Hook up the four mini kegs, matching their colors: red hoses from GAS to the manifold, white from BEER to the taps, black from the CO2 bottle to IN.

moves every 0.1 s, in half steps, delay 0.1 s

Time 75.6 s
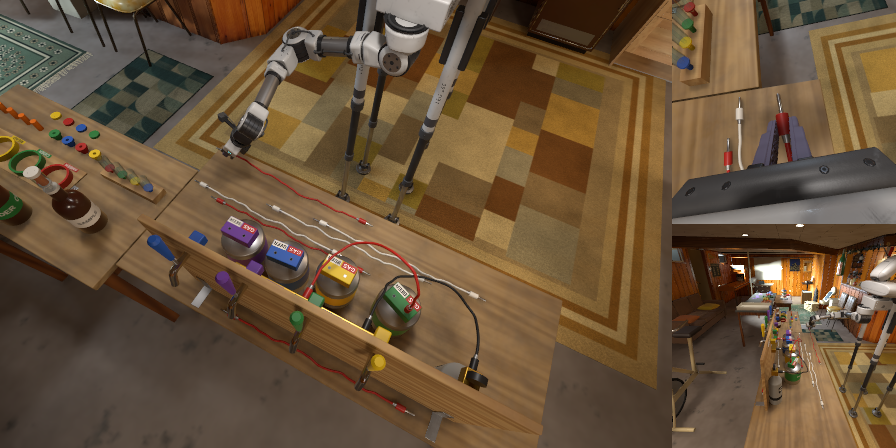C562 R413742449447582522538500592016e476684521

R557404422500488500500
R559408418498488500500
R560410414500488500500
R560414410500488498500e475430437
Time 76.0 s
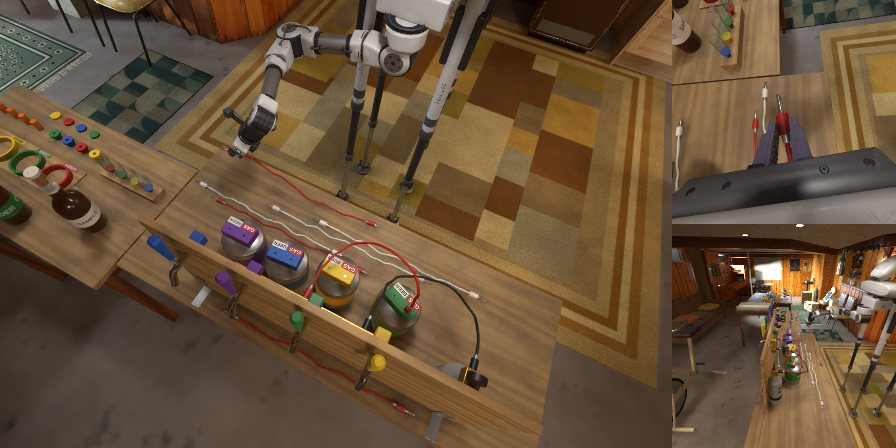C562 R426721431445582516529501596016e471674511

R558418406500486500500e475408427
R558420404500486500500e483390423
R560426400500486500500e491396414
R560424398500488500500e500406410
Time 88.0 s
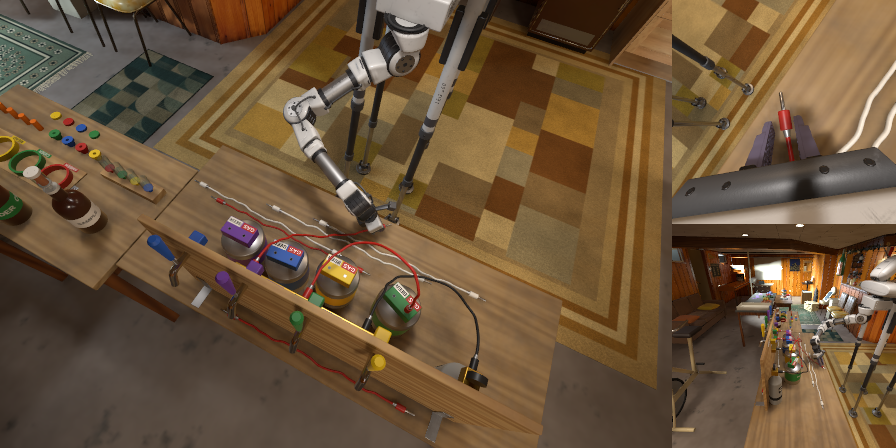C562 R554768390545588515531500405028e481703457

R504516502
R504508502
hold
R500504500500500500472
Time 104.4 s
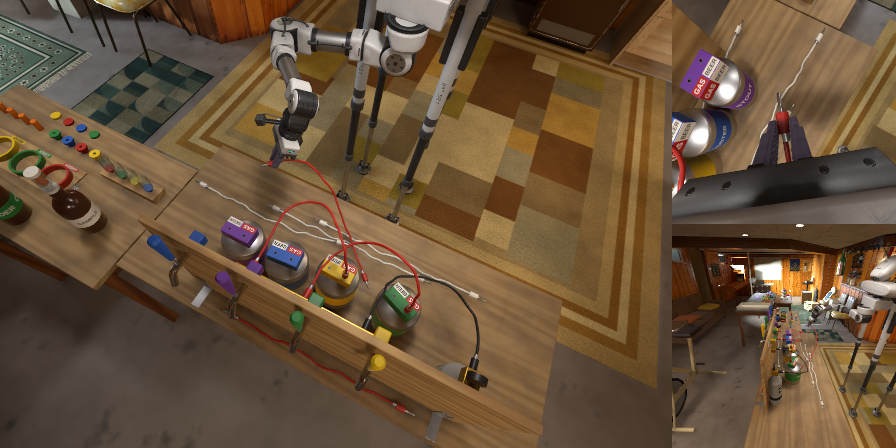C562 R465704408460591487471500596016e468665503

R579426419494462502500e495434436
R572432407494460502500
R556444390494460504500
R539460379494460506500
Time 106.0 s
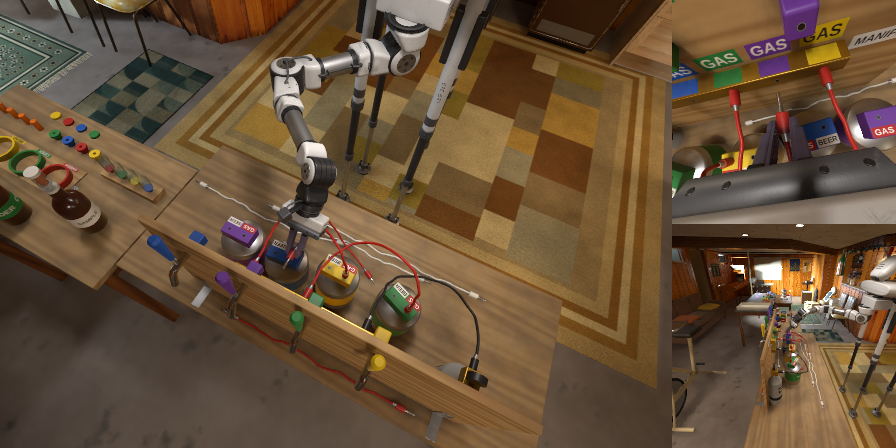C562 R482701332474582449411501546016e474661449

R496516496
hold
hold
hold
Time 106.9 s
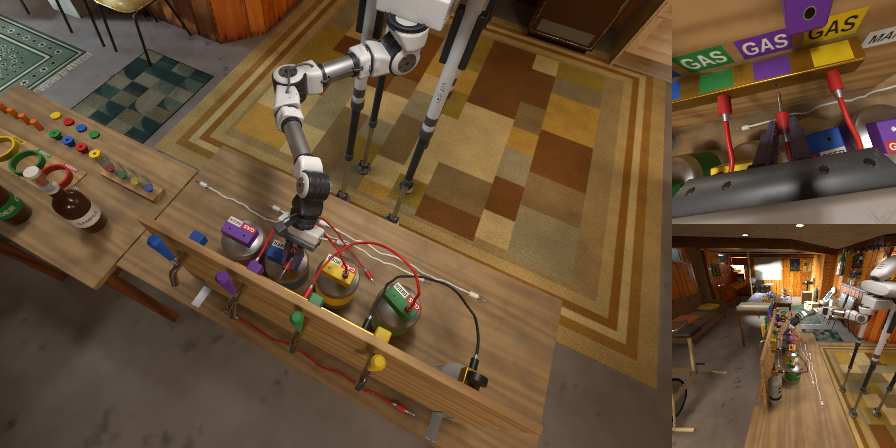C562 R478707326473582449411500546016e476664445

R489498478500500500500
R487500479
R487502477
R487502477
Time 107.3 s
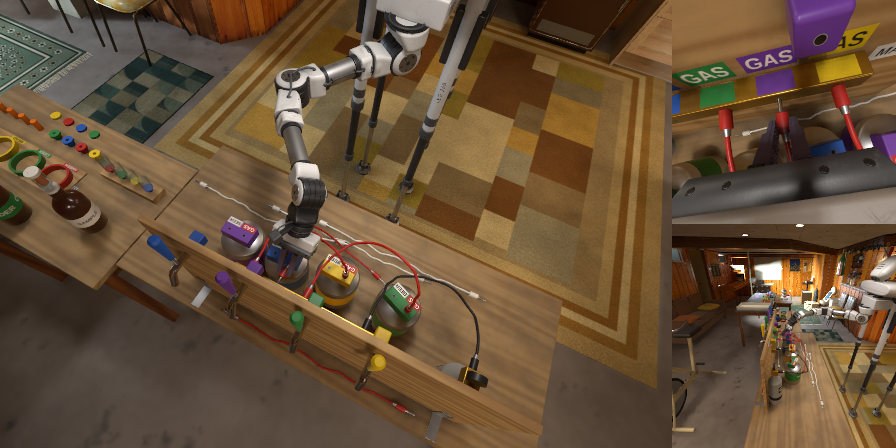C562 R477706322474582449411500545016e477664442

R483502471498500502500
R481504469494500504500
R481504469
R479504465492500504500
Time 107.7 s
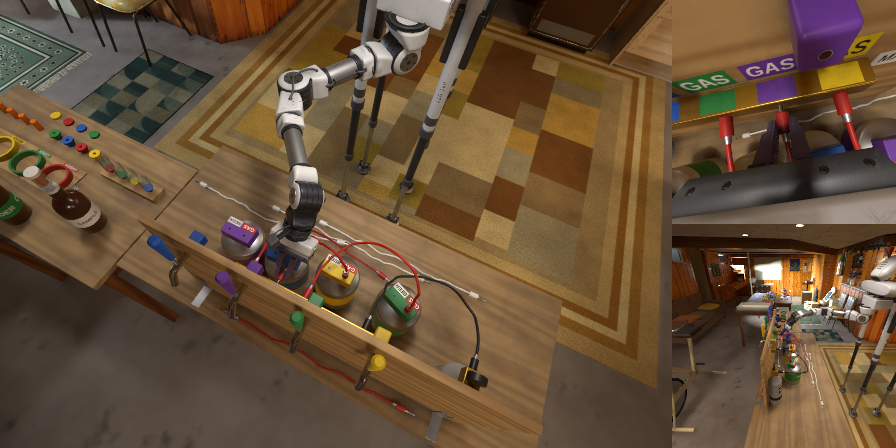C562 R476706320474582449411500545016e479664439

R481504467492500504500
hold
hold
hold
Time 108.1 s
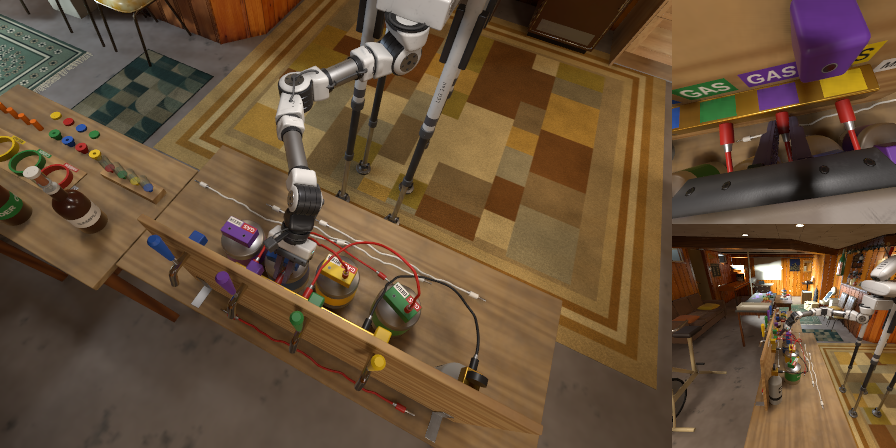C562 R475706318474581448411500545016e480664438

hold
R494502494498500502500
R500502504500500500500
R502502506
R502502506500500500512
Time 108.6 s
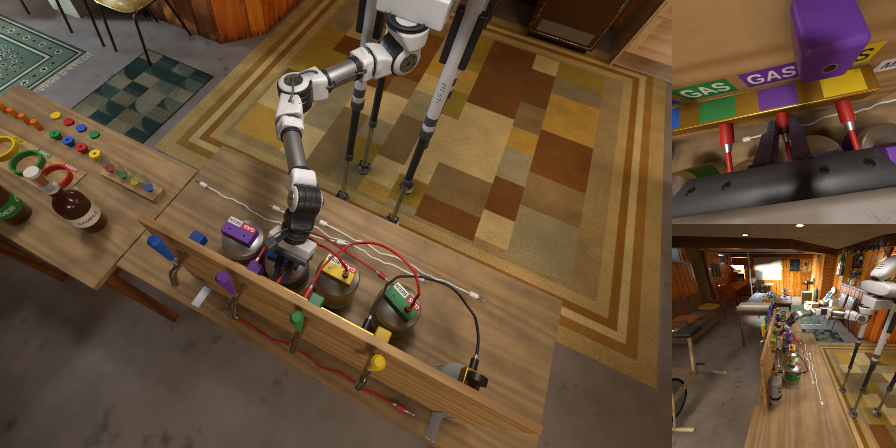C562 R475706318474581448411500545016e479664438

hold
hold
hold
hold
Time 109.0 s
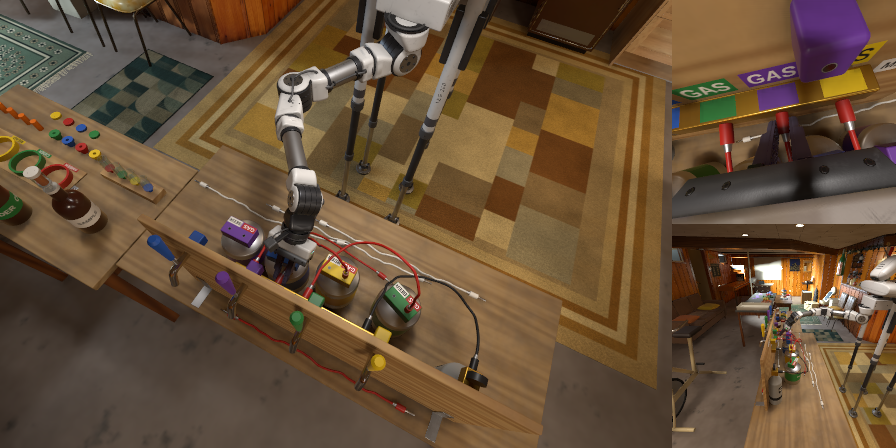C562 R475707318473581448411500545028e479664439

hold
R500496500
R504480506
R507458514
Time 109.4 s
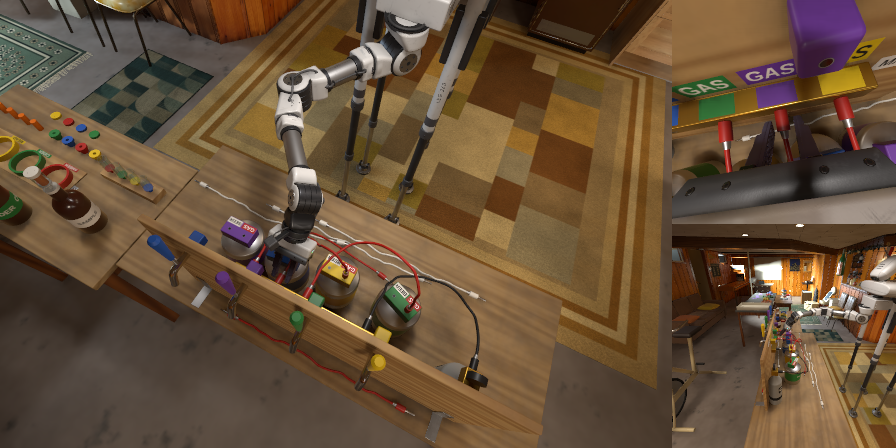C562 R475706319473581448411500545028e479664439

R517436533502500500500
R526424553506498498500
R543426580510496496500
R556432598514492495500
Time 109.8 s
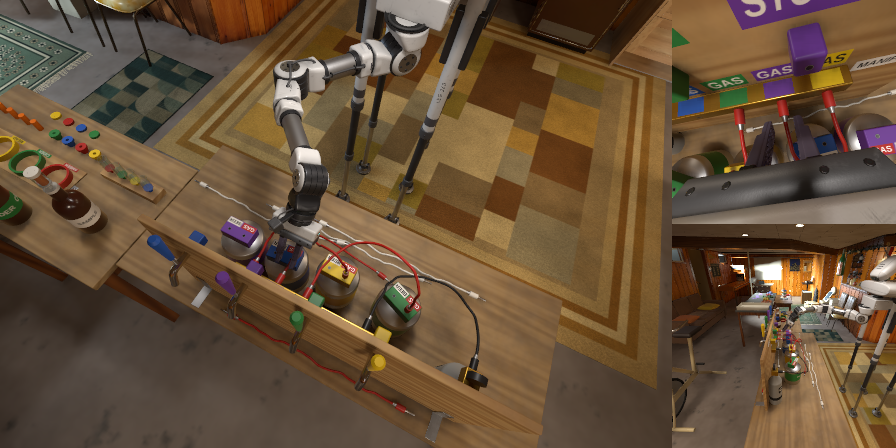C562 R480692329475583451410499544028e475656446

R572444607516490495500
R586454606518490493500
R598470600518490493500e491478534
R606480596518490493500
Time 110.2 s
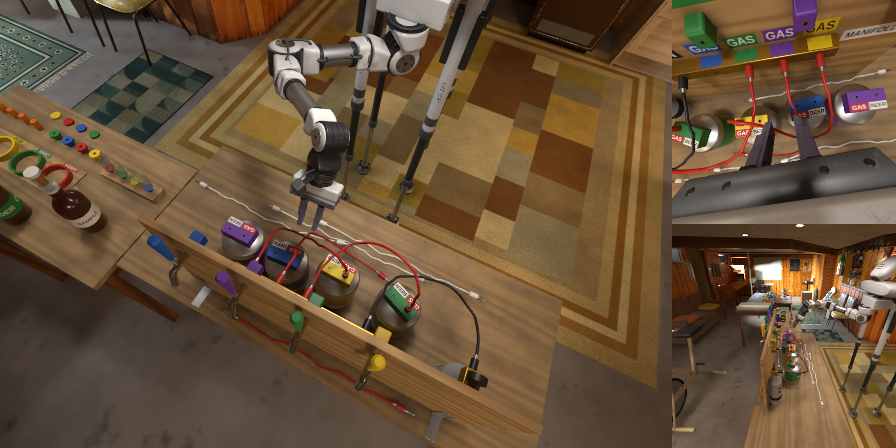C562 R494683348480588458408498538028e472650454

R610488595518490493500
R612488593518490493500
R612490591516490493500
R611490587516490491500
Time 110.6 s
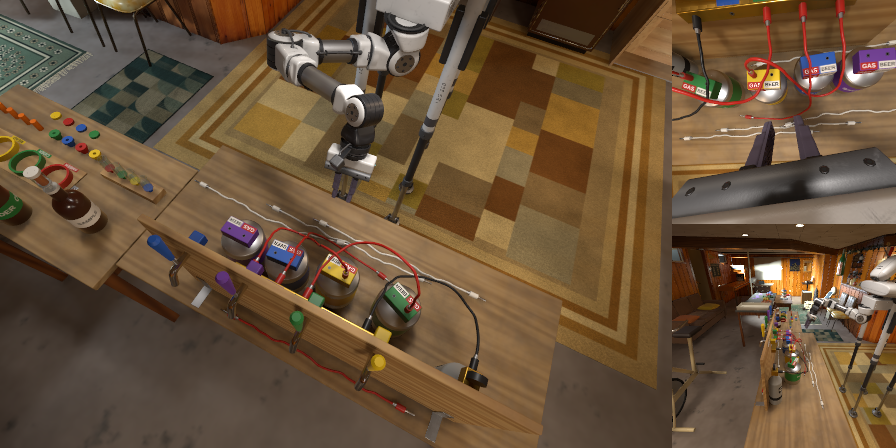C562 R515681366486593467405498532028e472646458

R599492578514490493500
R581494565512492492500
R556496544510494494500
R537496528
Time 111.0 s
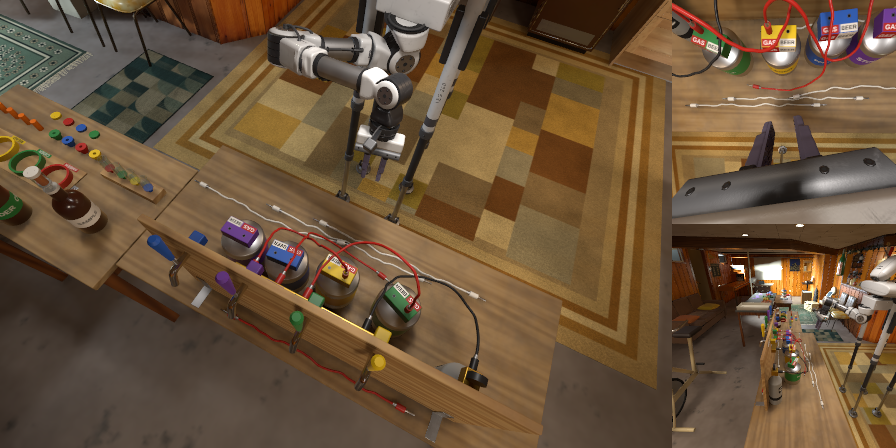C562 R533679381492596474403499526028e473643457

R518500513504498498500
hold
R500500500
hold
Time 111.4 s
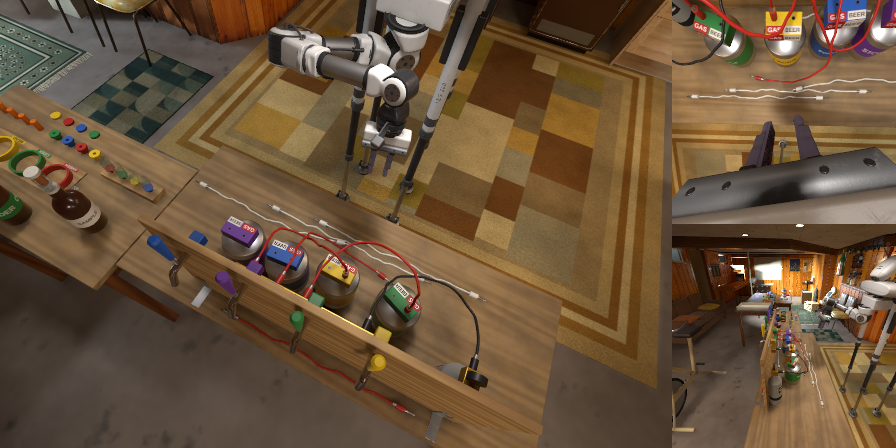C562 R537679384494597477403500525028e474642455

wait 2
R504520492500490500500e498522492
R509546484500478498500
R515582475500460498500
R519608467498448498500
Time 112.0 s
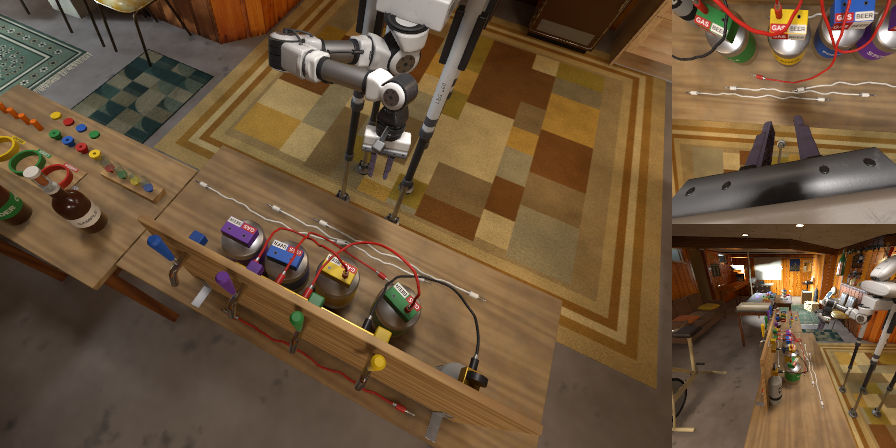C562 R538685381497597476401500515028e473649454

R524624461496440498500
R524628459496438496500
R522626459494436496500
R522626459490438498500
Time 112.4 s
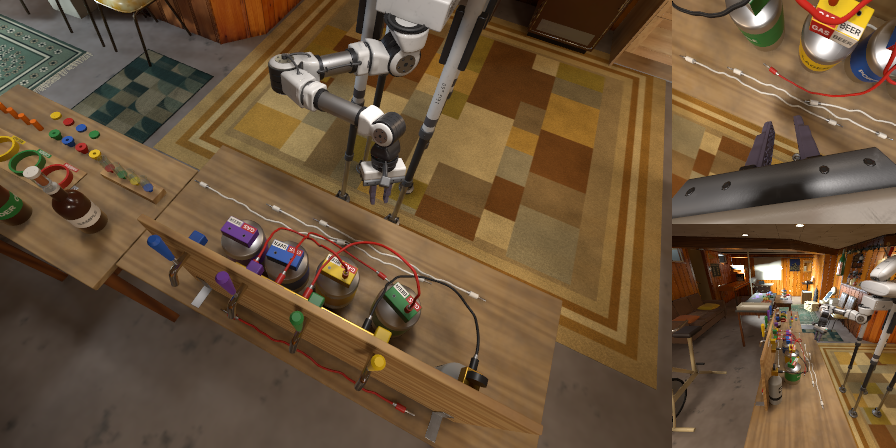C562 R541706375507597476402502480028e473662451

R522624455488442498500e512586492
R522622449488450498505
R520614439492462498500
R517604431494474500509
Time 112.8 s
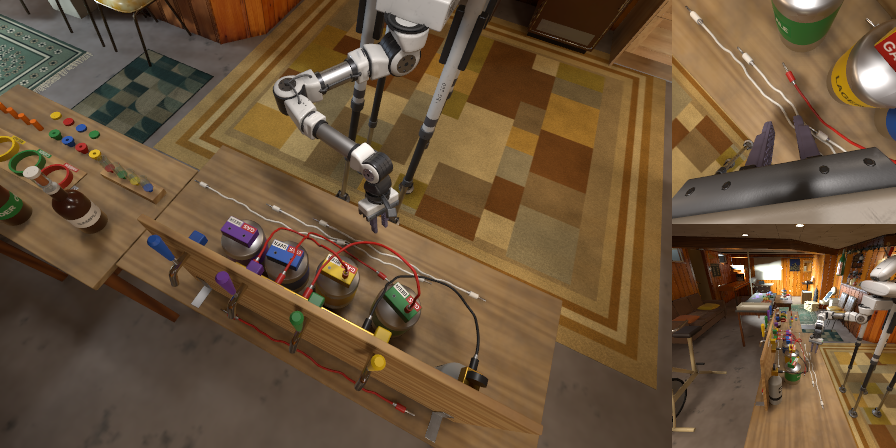C562 R546730366519595475418502443028e475678449

R515584431496486500500
R510564438
R506540454
R503526470
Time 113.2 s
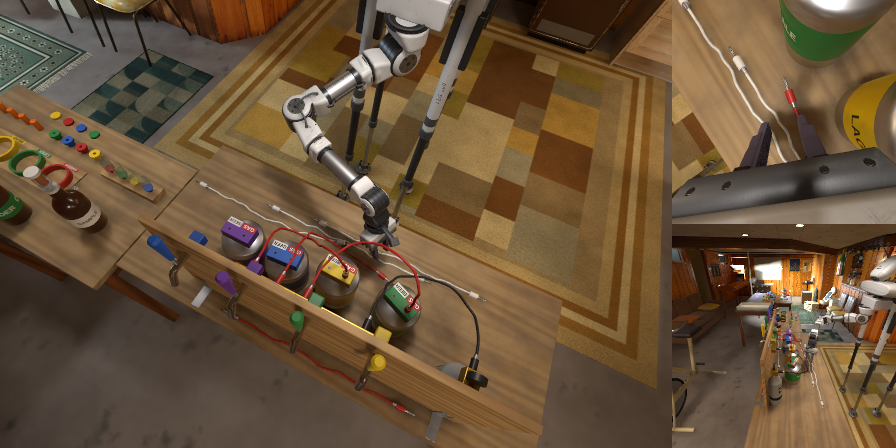C562 R549749351523594475425500433037e483688439

R501512486
hold
hold
hold
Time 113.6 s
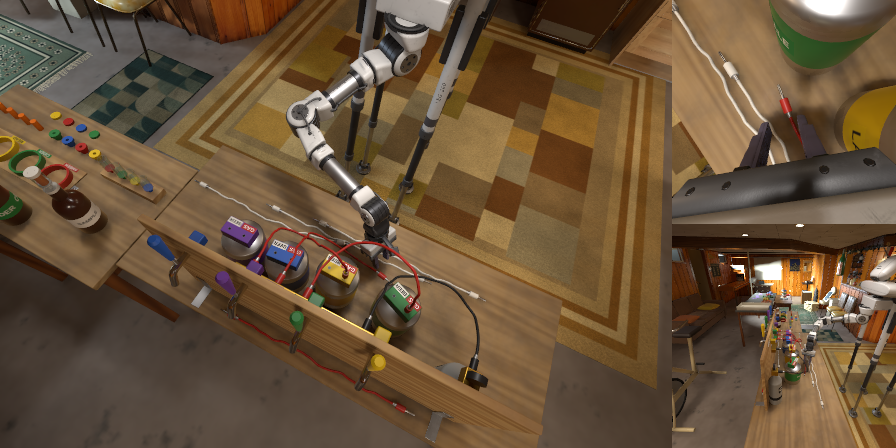C562 R549752348523594474425500434037e484688438

hold
R502512494494494494497
R506528488488488488493
R509548484483482479500
R509556482477480475497
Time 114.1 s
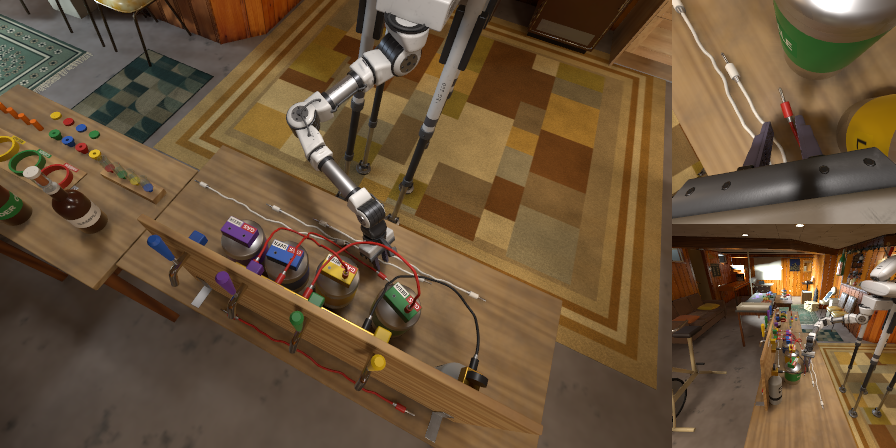C562 R550755347529591471429500430030e484691439

R509556484479482479500
R508550488484488487500
R508540490492494494500
R506534494
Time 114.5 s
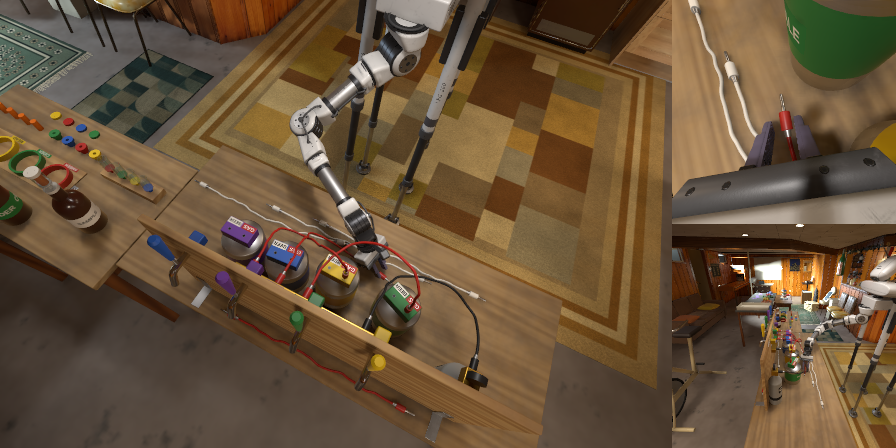C562 R552766344544582464437500422028e486702445

R506524494
R504518498502500500472
R502508498
R502506500500500500500
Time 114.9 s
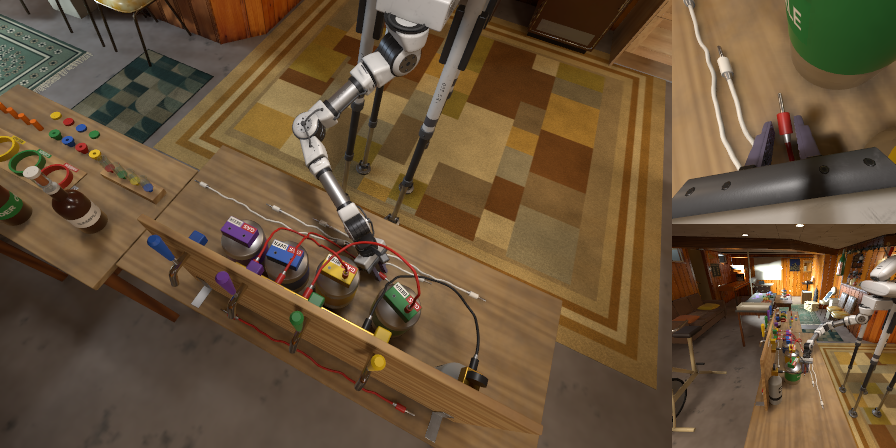C562 R552770343545582464437500422028e488705444

hold
hold
hold
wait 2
R498480498
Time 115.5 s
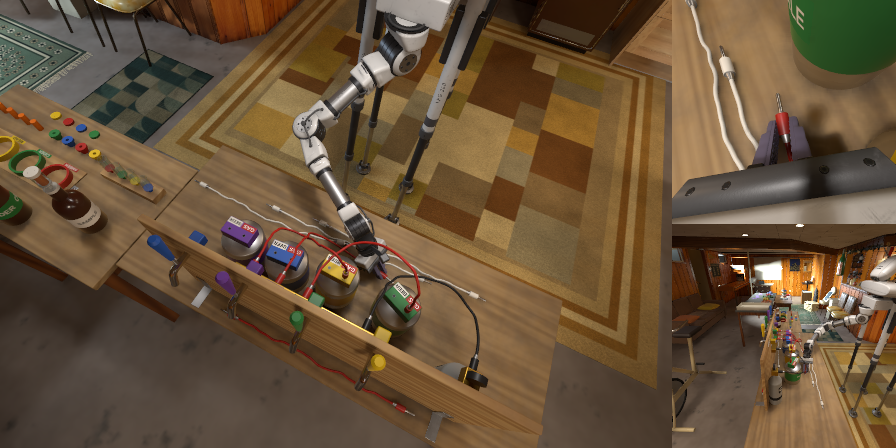C562 R553770343545582464437500422016e488705445

R498450500500500502500
R491410516494492508500e469460515
R479390535485486517500e455446532
R464386557479478529500e444430548
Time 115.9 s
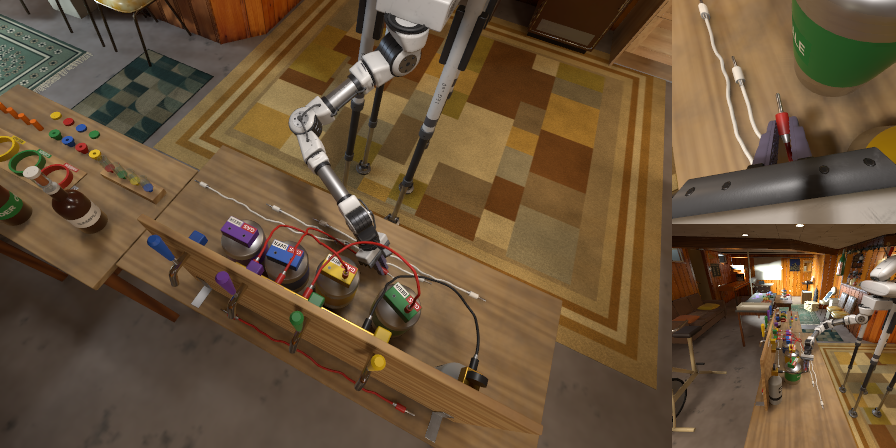C562 R552758345543582463440496420016e485701445

R457394570474470537500e442420560
R451398580474466543500e445414568
R447400580474466545500
R441398576476466547500
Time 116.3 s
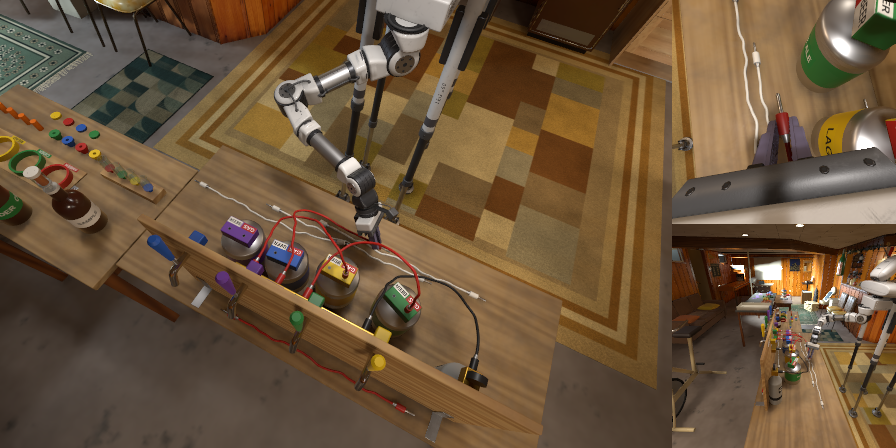C562 R543737360529585456461468414016e474686457

R435400571478466547500
R425400565480466549500
R416402559482464551500
R406404550484464551500
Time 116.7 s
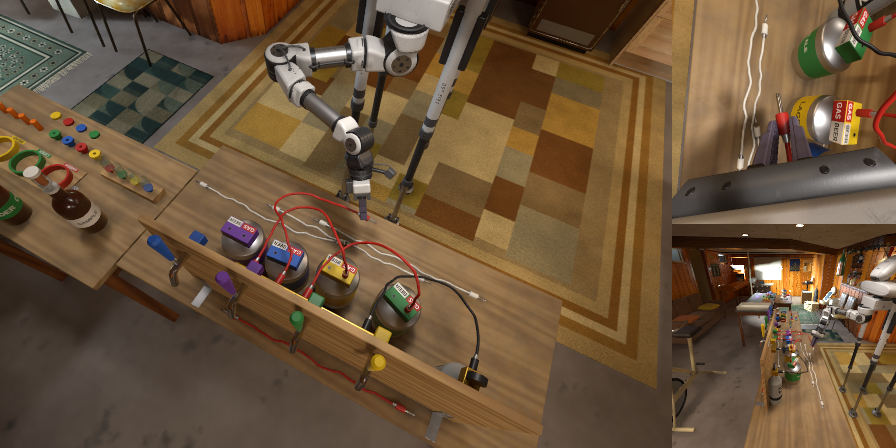C562 R528715375510584446501446416016e466662478

R398408542486466551500
R392410536488468552500
R391412534490470554500e522434597
R389414530492470554500e526446593
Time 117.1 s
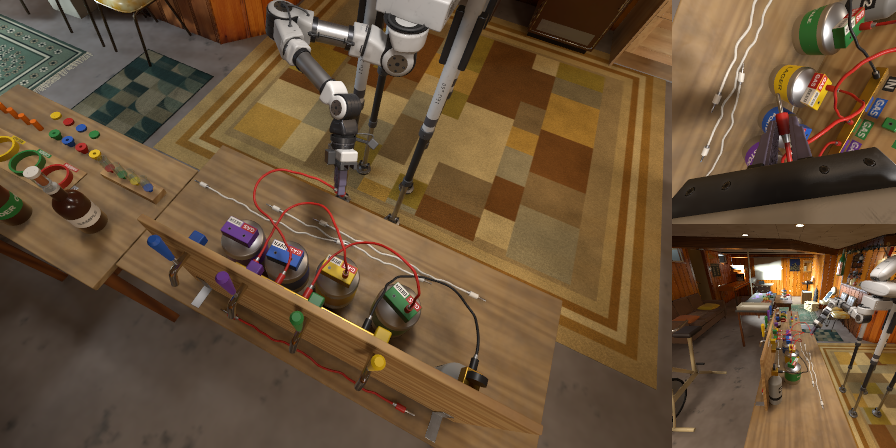C562 R510699382496580440534445424016e468648494

R385416525494470556500
R379424515496470558500
R374436503496470560500
R369458483498472560500
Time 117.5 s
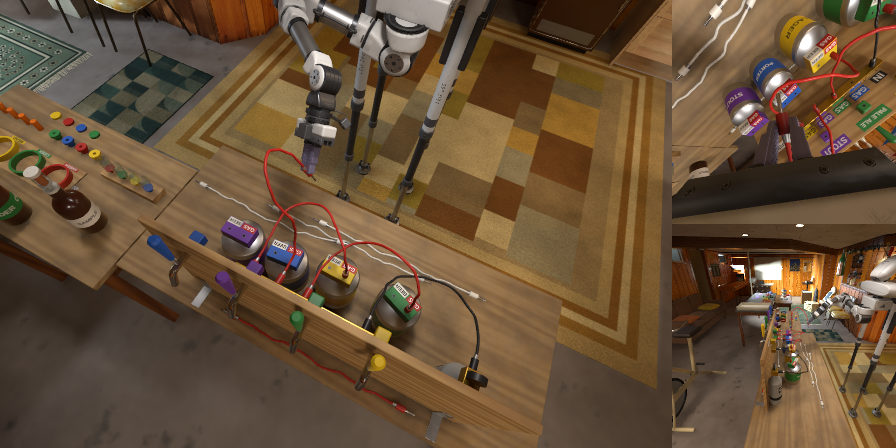C562 R487683386480573434568462437016e473638511

R367480467500474558500
R376514453502478554500
R392548450502482546500
R426586453501490530500
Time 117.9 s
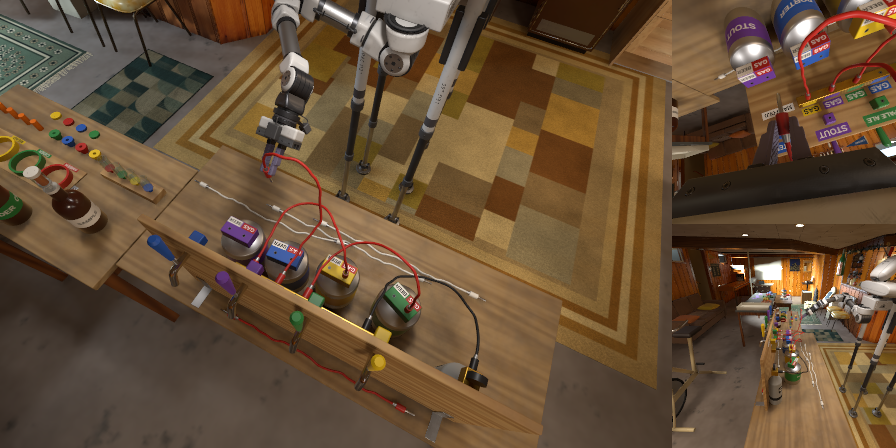C562 R461681379466562429587492451016e474637512

R456606454501496514500
R470598445
R467574431
R465548425
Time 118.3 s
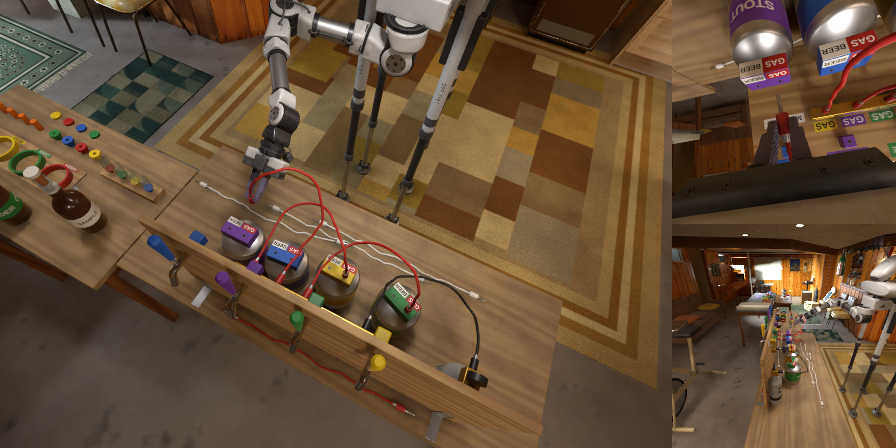C562 R449700367462559428589501454016e468652499

R467532427
R476518445
R485512463
R495506484
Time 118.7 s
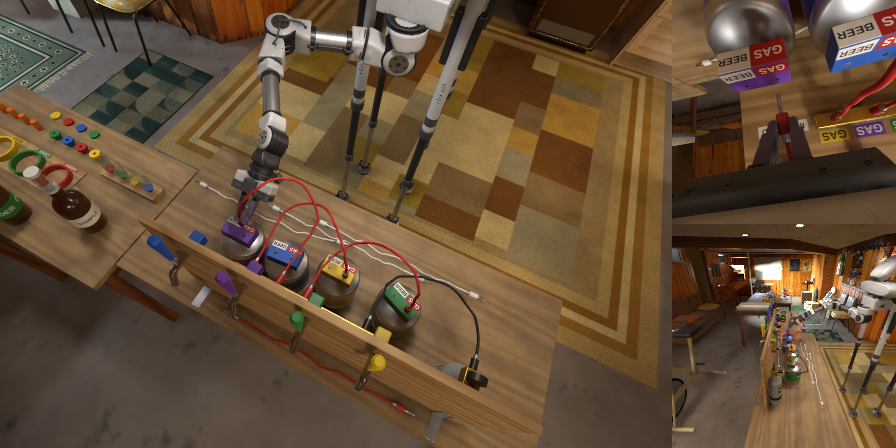C562 R444704357462559428589501454016e467655489

R498502494
hold
hold
hold
hold
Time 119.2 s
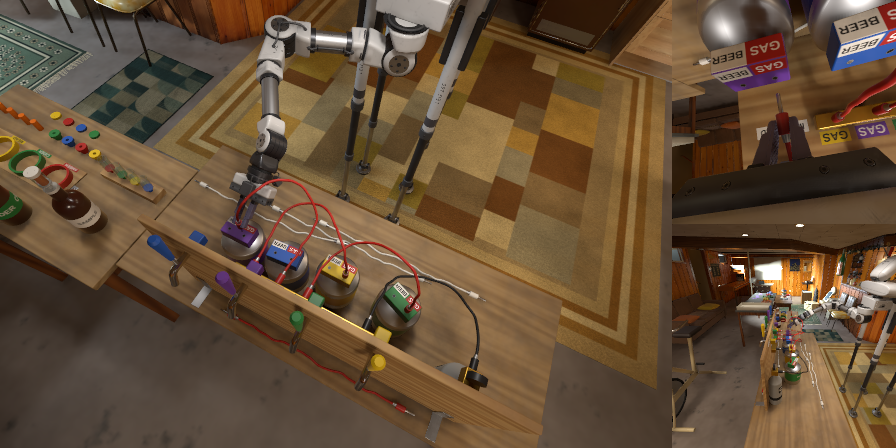C562 R444705355462559428589500453016e467655486

hold
R500520500498498500500
R500536500496498500500
R500542500
R500530500
R500526500
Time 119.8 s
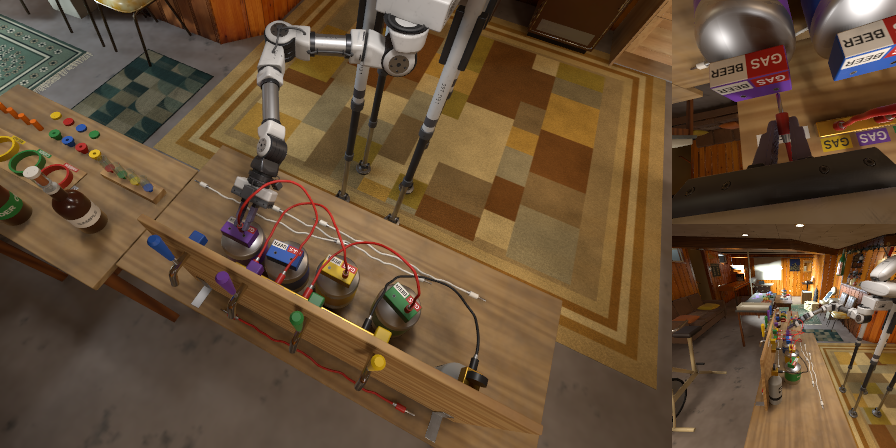C562 R444711355463557427589499454016e466661487

R500528500
R502536500
R504534500504500498500
R502544500506500496500
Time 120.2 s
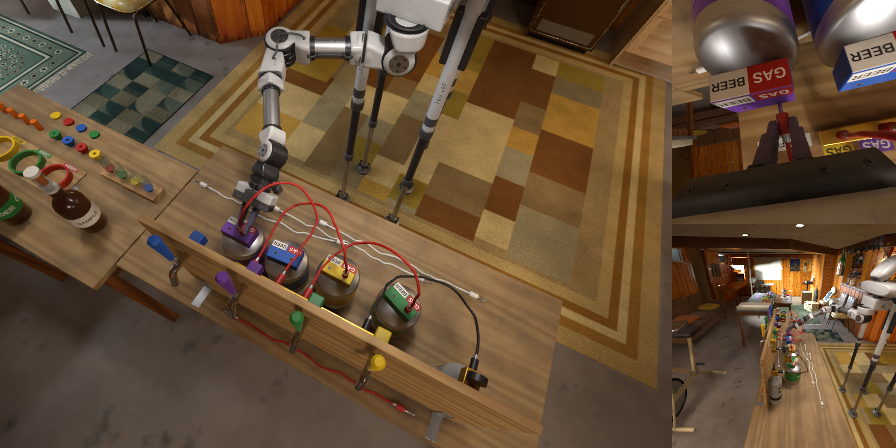C562 R443714355462556426589500454016e466664487

R502546500508500494500
R502548500508500494500e500514488
R502554500510500492500e501514486
hold
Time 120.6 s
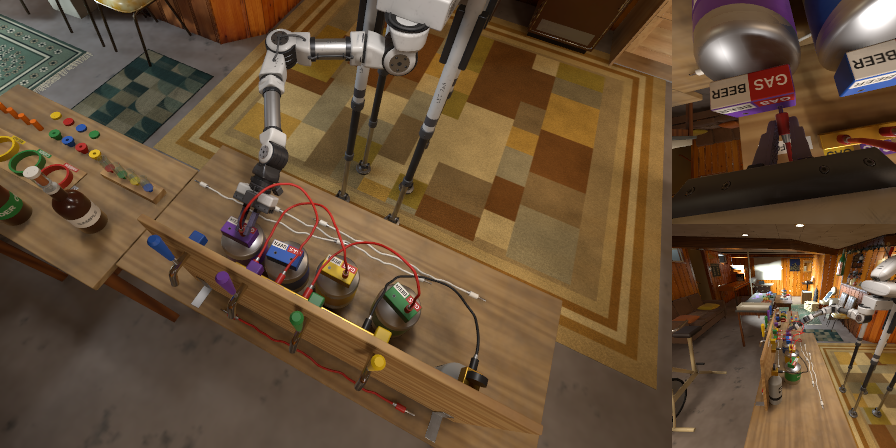C562 R443716355462556426589500454016e466667487

hold
hold
R504532500
hold
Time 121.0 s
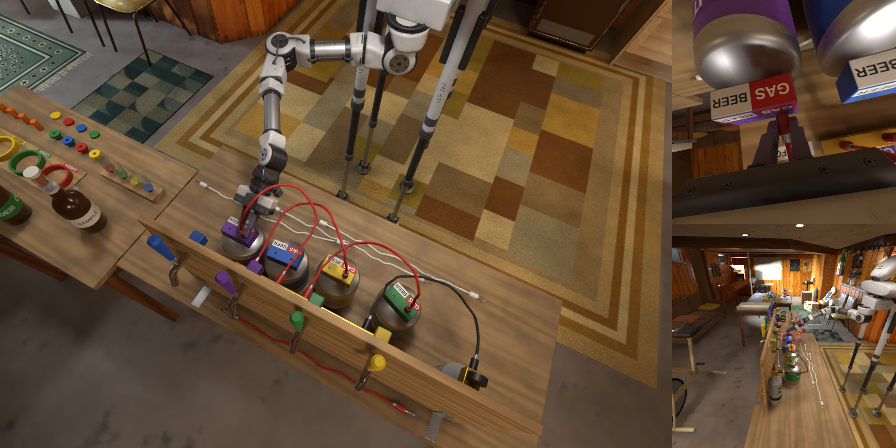C562 R443719355463557427589499454016e466668486

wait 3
R504536500
R504534500508500496500
R504516500504500498500
R504498500502500500500
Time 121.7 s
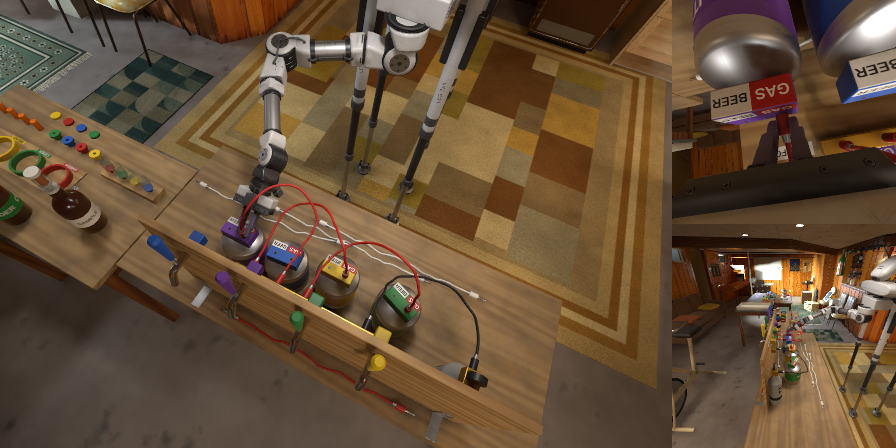C562 R443719355463557427589499454016e466668486

R504494500
R504494500500500500512
hold
hold
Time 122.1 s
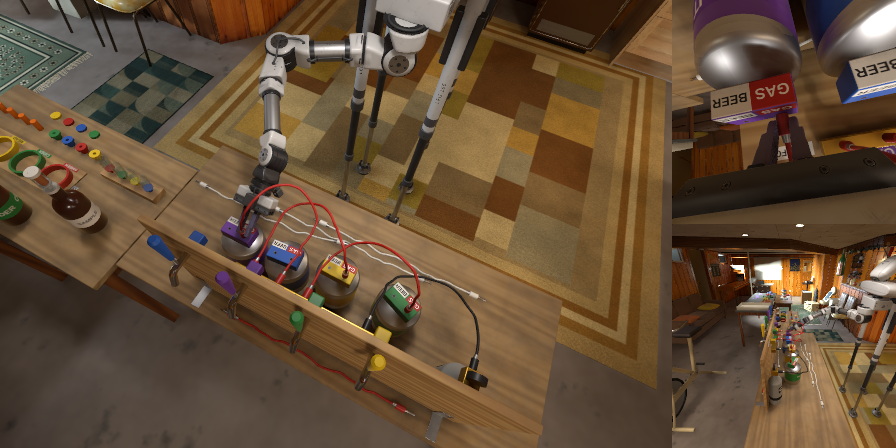C562 R443719355462557427589499454016e466668487

hold
hold
hold
R500498502
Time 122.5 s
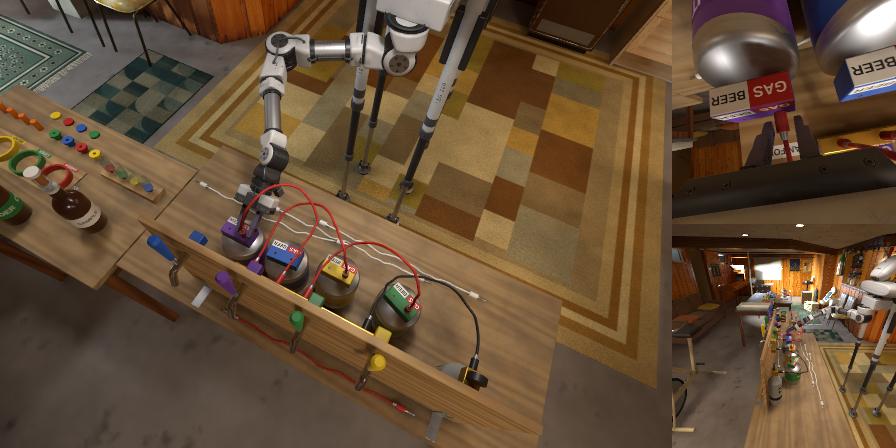C562 R444718355462557427589499454028e466668487

R507488514496500502500
R515472531490500506500
R522446547480500509500
R526420553473500515500
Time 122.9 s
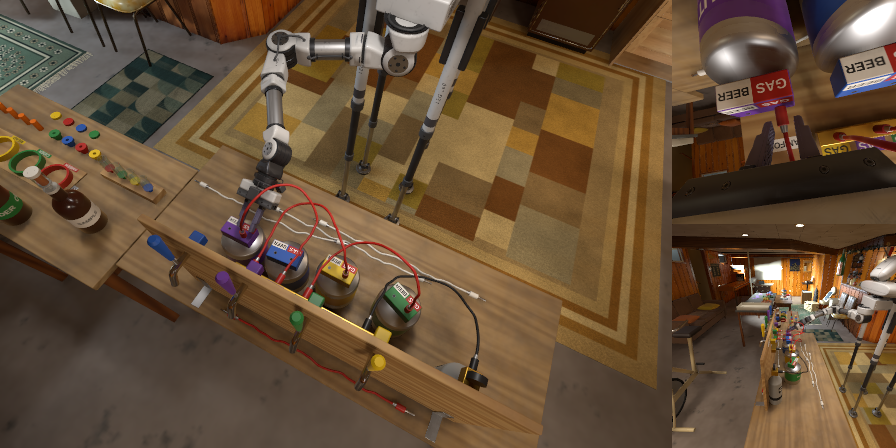C562 R446713360461551423589499454028e467670495

R526392553467500519500
R526376551463500519500e527552583
R533382565469500515500e535560585
R541400586478500509500e544562588
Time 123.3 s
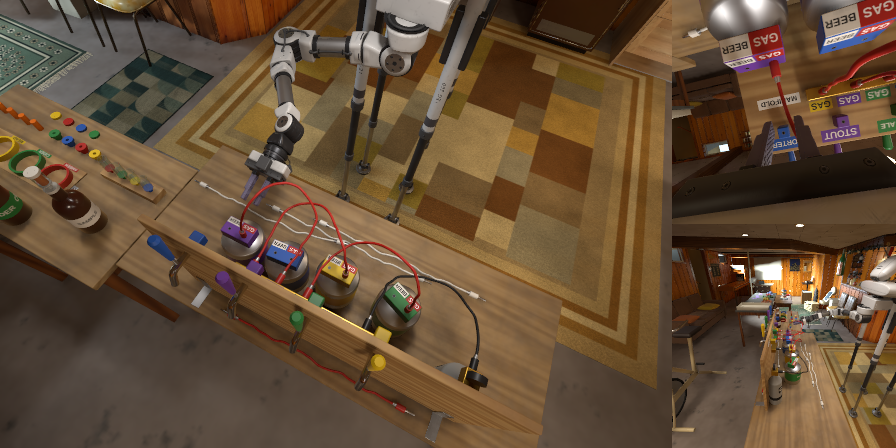C562 R451693370457530415589499454028e470676508

R550424602488502498500e546534598
R554442608493500482500e548496602
R548458598494500452500
R535466581493502424500
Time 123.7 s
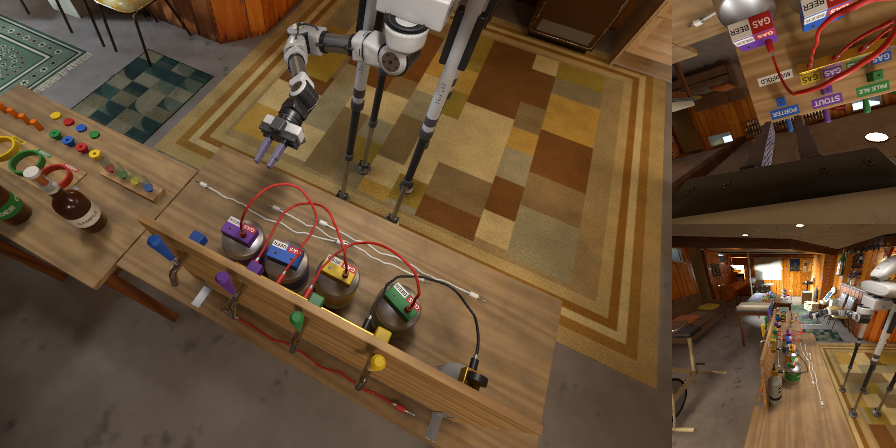C562 R461679390457525413588491454028e479683527

R525474563496506406500
R520480551498510400500
R518482547500514400500
R518480545502516400500e513476519
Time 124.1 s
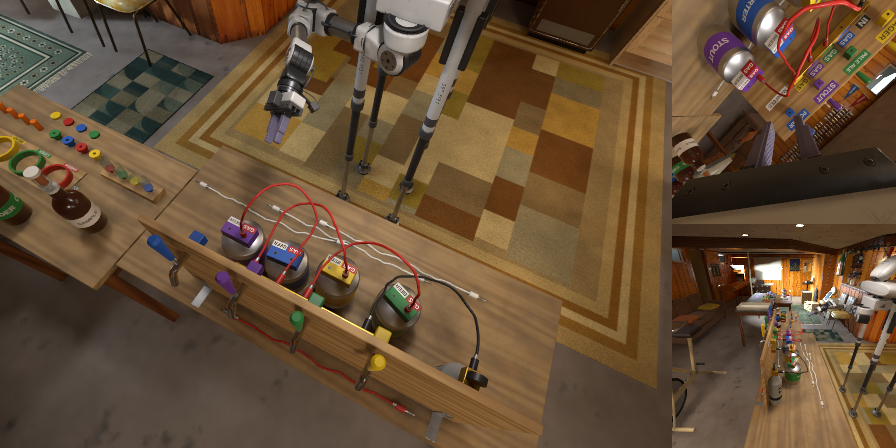C562 R467673404477547415557435449028e486668542

R518478545506518402500e508488510
R518478545512520402500
R520478547516522405500
R520476547520524407500
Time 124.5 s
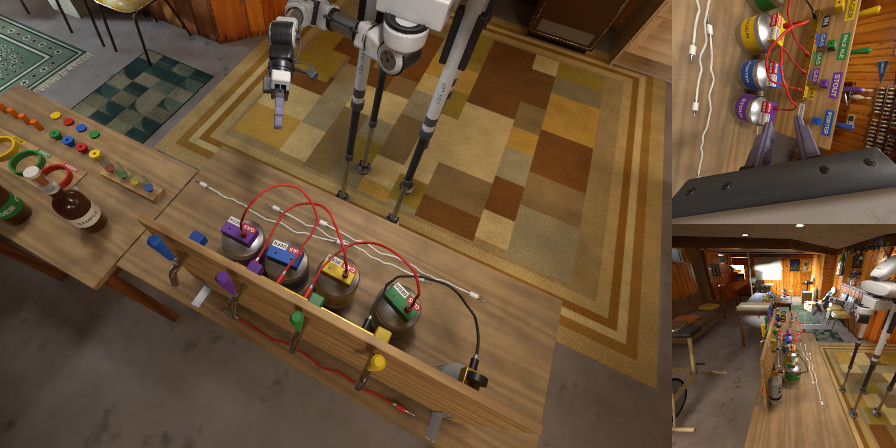C562 R471668413502560420497420440028e488665543

R520476549524526407500
R520474547528526409500
R520474547532526411500e504454502
R520474547533526415500
